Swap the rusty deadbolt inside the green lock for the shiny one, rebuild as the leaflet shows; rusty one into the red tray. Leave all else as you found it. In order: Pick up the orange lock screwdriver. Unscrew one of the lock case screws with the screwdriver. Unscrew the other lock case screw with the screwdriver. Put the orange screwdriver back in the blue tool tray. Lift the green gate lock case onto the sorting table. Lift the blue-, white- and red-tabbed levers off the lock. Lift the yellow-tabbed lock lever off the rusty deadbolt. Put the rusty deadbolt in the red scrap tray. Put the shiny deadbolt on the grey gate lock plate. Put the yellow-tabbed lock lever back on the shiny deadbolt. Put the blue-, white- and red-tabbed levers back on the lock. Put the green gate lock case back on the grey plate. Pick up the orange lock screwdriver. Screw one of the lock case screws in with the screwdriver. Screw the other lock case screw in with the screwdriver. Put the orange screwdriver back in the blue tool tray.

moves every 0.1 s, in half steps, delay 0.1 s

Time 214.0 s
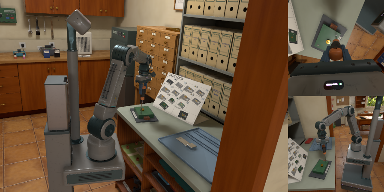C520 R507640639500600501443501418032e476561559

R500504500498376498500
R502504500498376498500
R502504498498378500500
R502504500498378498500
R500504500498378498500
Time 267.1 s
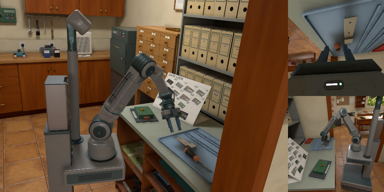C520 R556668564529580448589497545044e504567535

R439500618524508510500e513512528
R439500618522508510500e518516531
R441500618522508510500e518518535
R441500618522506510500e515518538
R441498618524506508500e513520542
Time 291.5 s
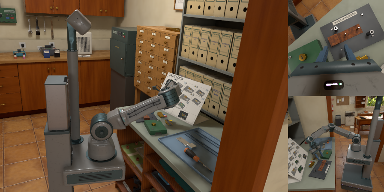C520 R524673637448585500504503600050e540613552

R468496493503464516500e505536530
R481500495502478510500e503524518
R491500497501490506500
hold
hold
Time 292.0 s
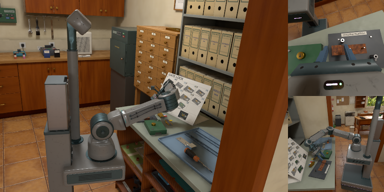C520 R516672636439578484475500597050e540620559

hold
R498510500
R496520499500498498500
R498532498
R498536500
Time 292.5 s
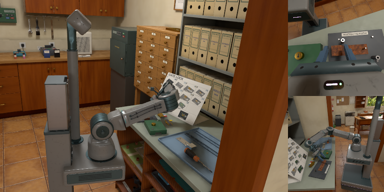C520 R516675636439578484474500597050e541621559

R500534500
R500526500
R500518500
R500514500
R500508500
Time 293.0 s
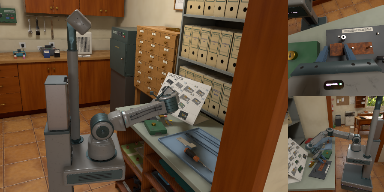C520 R516682636439578484474500597050e541624560

hold
R500500500500500500492
hold
hold
R500500498500500500492
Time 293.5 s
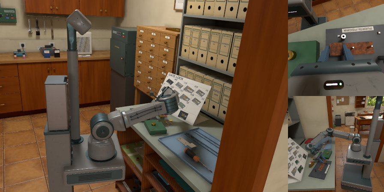C520 R516683636439578484474500597042e541625560

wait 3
R500500500500500500492
hold
hold
R500488500500500500490
R500478500
R500464500
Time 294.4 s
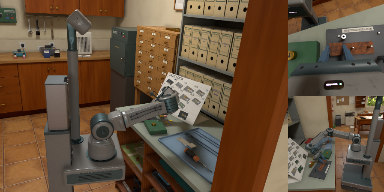C520 R516682636440578484474500597040e541625560

R500458500
R504456497500502500500
R507458495500508502500
R518472489500518502500e506490466
R531486480500530500500e513494447
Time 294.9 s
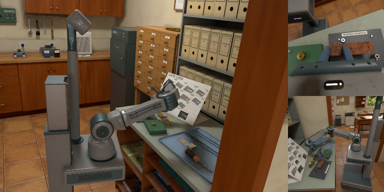C520 R517672635439578486478500598040e540619558

R549494467500544500500
R562494459500556500500
R577494452500566502500
R587494451502570502500
R594494447502572500500
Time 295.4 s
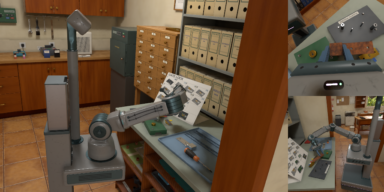C520 R532671626439578516526501597040e544615536

R598494445500572500500
R604496444500574500500
R608498443500574500500e473476413
R613496440500572500500e473480425
R617498439500572500500
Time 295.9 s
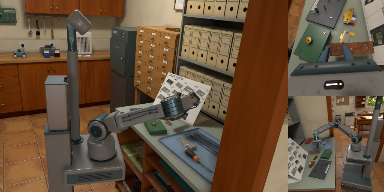C520 R560670611463578551581500559040e539608509

R619498439500572500500
R619498439500570498500
R623498438500566498500
R623500436500564498500
R623500438500564498500
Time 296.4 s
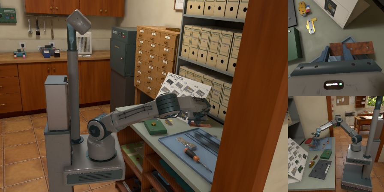C520 R592670595501578563600501498040e532601499

R621500439500562498500
R621500439500558498500
R623500438500556498500
R623498438500556498500
R621498439500554498500
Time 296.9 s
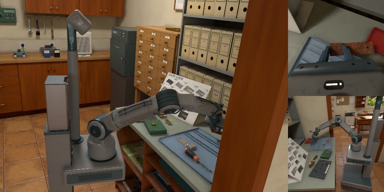C520 R625671578533578553584501446040e533599504

R617500439500552498500
R614500442500548498500
R601498450498542498500
R586500457498534498500
R560512471498524498500
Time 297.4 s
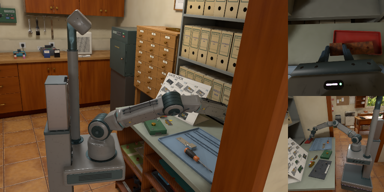C520 R654671563553578534553501415040e540607517

R538526483500514498500
R519530495500508498500
R506526499
R500512502
hold
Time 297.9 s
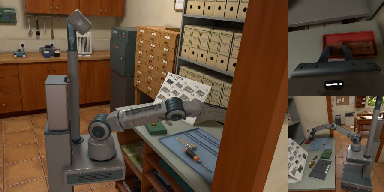C520 R661678559556578528544500410040e544616523

hold
R498500500
hold
R504502501
R513508502
R517518503
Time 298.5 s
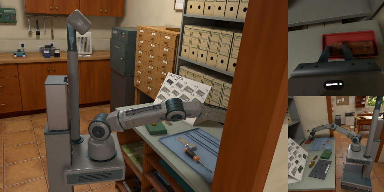C520 R662679559556578528544500410040e545617523

R514524502498498498500
R508522501
R504516499
R500510500
R500506500
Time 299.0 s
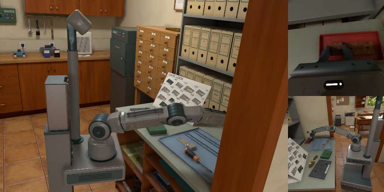C520 R665685560556578528545499411040e547624526

hold
R500504500
hold
hold
R500498500
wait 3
R500500500500500500510
R500500500500500500508
hold
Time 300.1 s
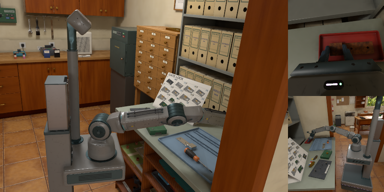C520 R665685560556578528545499411050e547625526

hold
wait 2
R500488500
R500472500
R500446500
R498428500500500500505
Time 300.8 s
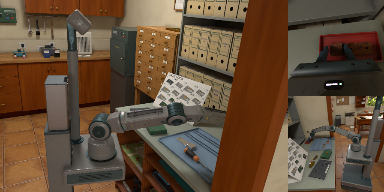C520 R665682560556578528545499411048e547624526

R484436501498494502500
R468460503495484505500
R442484504491470508500
R416498506486456513500
R391502504482444515500
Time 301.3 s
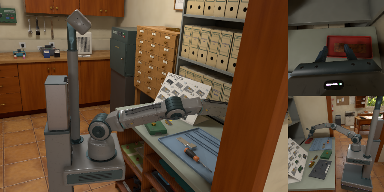C520 R658670560550581531555498417053e543614523

R373504508479436518500
R365504505477432520500
R363504505475430519500
R365504503474430515500e463452474
R364502501473430509500e460448478
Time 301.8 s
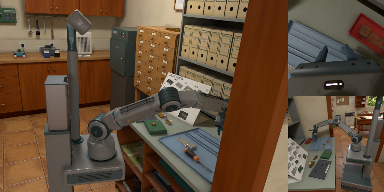C520 R626670561518592534592496460053e534599512

R368502498470430503500
R370502500469430499500
R376502499471432499500
R384502498473436498500
R404502496477448498500
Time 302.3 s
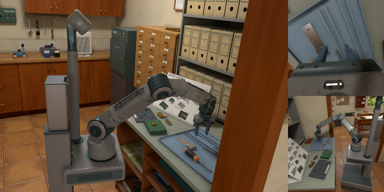C520 R591671561501599514597496523053e521583510

R427504498482460499500
R457514499488476500500
R480522501494488501500
R494516501
hold
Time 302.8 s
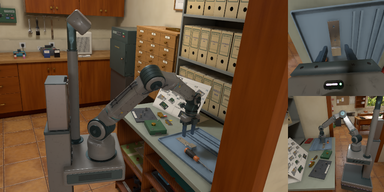C520 R575674561501600500585500552053e514575512

hold
R500510498
R498522498
R498536498500498500500e517516493
R498544500
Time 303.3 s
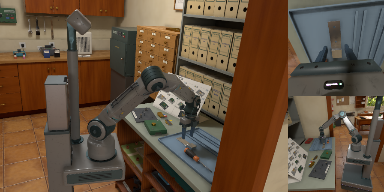C520 R574677561500600499585500553053e515576512

R500546498
R498540500
R498528500
R500516500
R500506500
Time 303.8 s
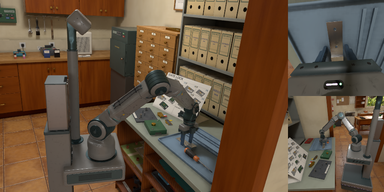C520 R574687561500600499584500554053e520581512

R500504500
R500504500500500500492
hold
R502504500502500500492
hold
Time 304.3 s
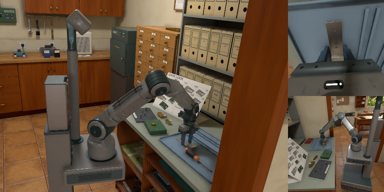C520 R574687561500600500584500554040e520581512

R502504500500500500492
hold
hold
hold
R500492500
R500476500
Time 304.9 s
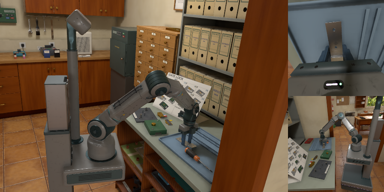C520 R574687561500600500584500554040e520581512

R500450500
R498434502
R490438514500502500500
R479456530
R463478557500504500500
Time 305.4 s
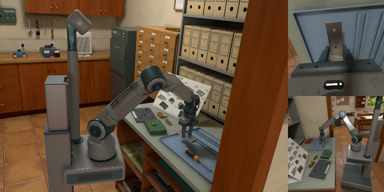C520 R573675562500600500585500553040e515576512

R446492578500508500500
R435498594500510500500
R429498606500510500500e495490556
R423498609500512500500e496494560
R423498609500512500500
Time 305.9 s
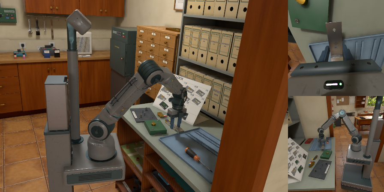C520 R557673586500600500589500546040e511572523

R423498609500510500500
R426498610500510500500
R426498610500510500500
R423498609500510500500
R423498609500512500500
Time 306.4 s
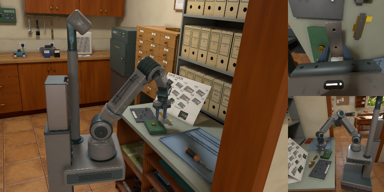C520 R537674615500600500593500537040e510572541

R425498606500512500500
R428498604500510500500e498524573
R435500594500508500500
R448506574500508502500
R460512553
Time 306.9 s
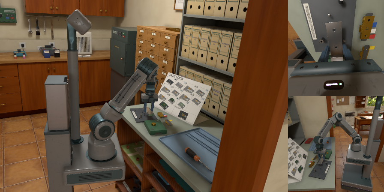C520 R518674641500600499596500528040e508577562

R478518528502502500500
R492522512
hold
R500504500
hold
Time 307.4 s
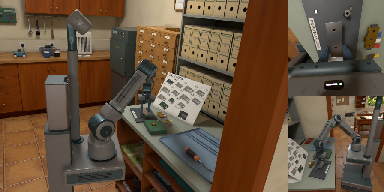C520 R514678647500600500597500526040e508581569

hold
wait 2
R498498500498502500500
R498502502
R500506502
R502508500
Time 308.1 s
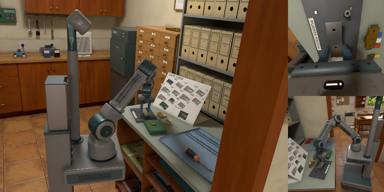C520 R514679647500600499597500525040e508581570

R500506498
R500508498
R500508500
R500508500
R500508498
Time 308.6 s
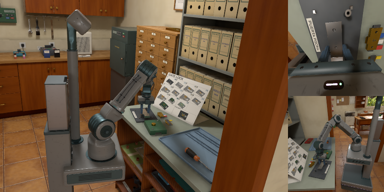C520 R514682647500600499597500525040e509582570

R500508498
R500508500
R500508500
R500508500
R500508500
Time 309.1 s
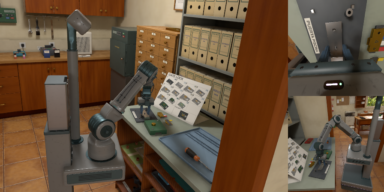C520 R514684647500600499597500525040e509583571

R500508500
hold
R500504498
hold
R500500500
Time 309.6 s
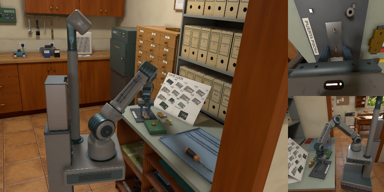C520 R514686647500600499597500525040e509584572

hold
R500498500
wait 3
R500500500500500500510
R500500500500500500508
hold
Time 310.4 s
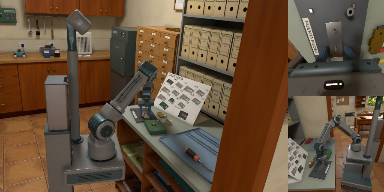C520 R514686647500600499597500525050e509584572

hold
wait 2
R500488500
R500476498502500500500
R506456497
R517448495500500500513
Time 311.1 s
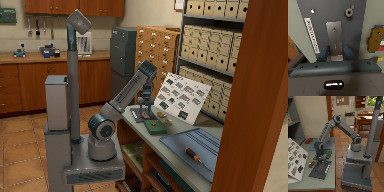C520 R514683647500600500597500525048e509583571

R545458490
R570480484
R596494479
R609500475
R617500474
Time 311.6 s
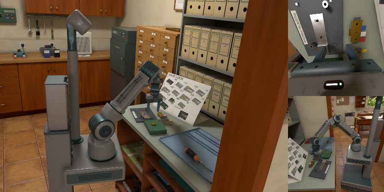C520 R531675644500600500597500525061e512582566

R613502474
R594506478
R570512484e531528491
R541518491
R518524497
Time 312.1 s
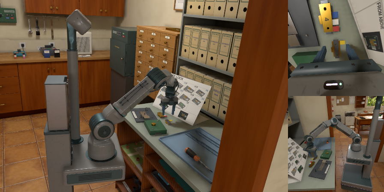C520 R556677638500600500597500525061e522590563

R504516499
hold
hold
hold
R500510500
R500522500500498500500
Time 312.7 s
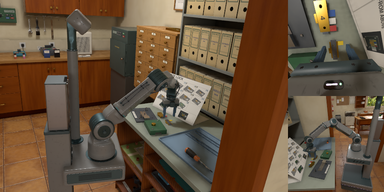C520 R557680638500600500597500525061e523592563

R500534502
R500538502
R500532500
R500520500
R500508500
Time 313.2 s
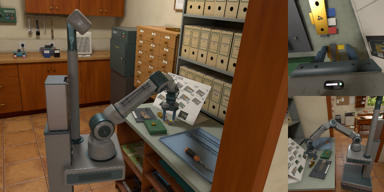C520 R557688638500600500597500526061e525595565

hold
hold
R500502500500500500492
hold
hold
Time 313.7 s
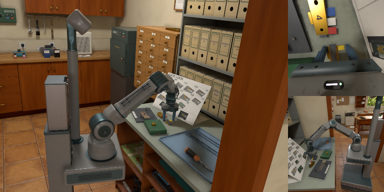C520 R557689638500600500597500526053e525595565

R500502500502500500492
hold
hold
R500502500500500500500
R500502500500500500492
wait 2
R500490500500500500490
R500476500
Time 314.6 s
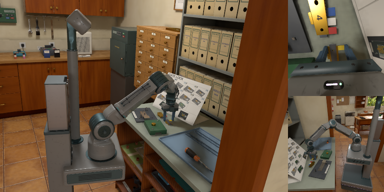C520 R557689638500600500597500526052e525595565

R500452500
R498438500
R483444509
R465462518
R439482535
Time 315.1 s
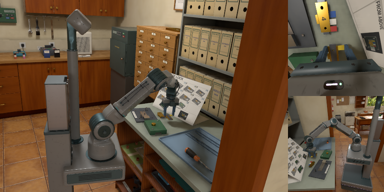C520 R555677639500600500597500526052e522590563

R418494544
R400500554e470492536
R390498559e468496540
R390500559
R396500556
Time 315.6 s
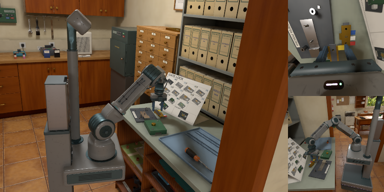C520 R533675651500600500597500526052e514587571

R414502545
R437504533
R463512521
R483518509
R496514501
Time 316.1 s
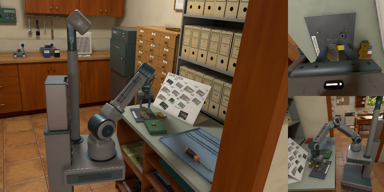C520 R513677662500600500597500526052e507588580

hold
R500500500500502500500
hold
hold
hold
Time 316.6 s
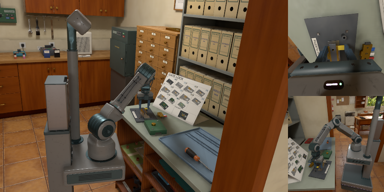C520 R513679662500600500597500525052e507589581

R502498500
R502500502
R502504502
R500506500
R500508500
R500510500
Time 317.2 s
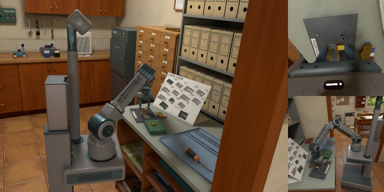C520 R513680663500600500597500525052e507589581

R500510500
R500510498
R500508498
R500508500
R500508500
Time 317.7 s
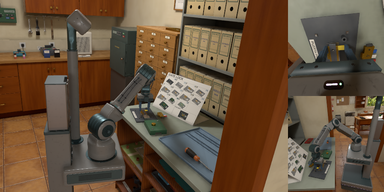C520 R513682663500600500597500525052e508590582

R500510500
R500510500
R500510500
hold
R500502498
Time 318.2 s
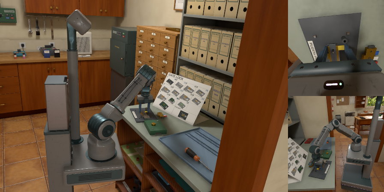C520 R513685663500600500597500525052e508591583

hold
hold
R500502500500500500510
R500502500500500500508
hold
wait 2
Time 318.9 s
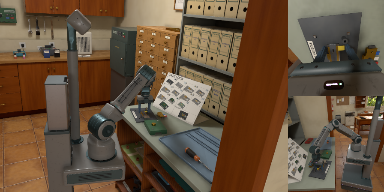C520 R513685663500600500597500525060e508591583

hold
R500488500
R502474500
R508458499
R516450501500500500482
R541462501
R567482503
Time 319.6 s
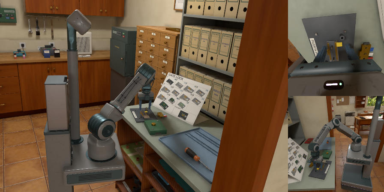C520 R515678663500600500597500525052e507589581

R594496504500498500500
R600500505e538544506
R590502505
R571506502
R541512503
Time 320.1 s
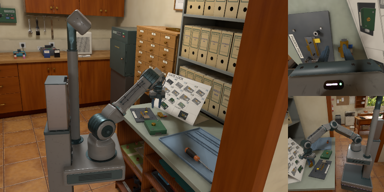C520 R537675664500600500597500526042e515597582

R518516501
R506512501
R502504500
hold
hold
